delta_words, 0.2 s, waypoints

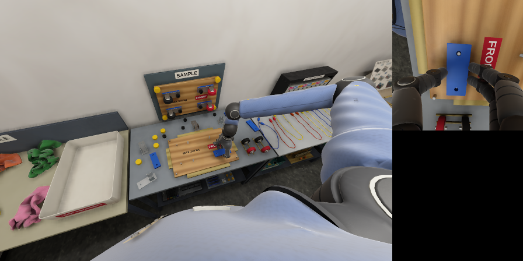R 180 808 442, 0 100 2, -27 -2 96, 41, tips 0 -32 176, 15 31 178, -15 31 178. Camera 864, 0 79 61, 100 0 0

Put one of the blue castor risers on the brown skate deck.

R right 1 down 5 tipaway 0 close 15t500513496i500490498m500489497
